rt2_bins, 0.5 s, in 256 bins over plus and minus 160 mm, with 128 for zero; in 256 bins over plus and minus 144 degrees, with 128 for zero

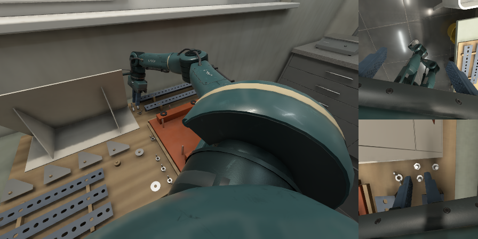R 558 -469 58, 10 27 -96, 93 -36 0, 23. L 278 366 289, 1 0 -100, 62 -78 1, 110. Base. Head -60 43. Camera 71 -72 481, 37 -63 -68, -87 -50 0

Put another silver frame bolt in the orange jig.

0 128 128 110 128 128 128 202 128 128 128 128 128 128 0 128 128 128 128 128
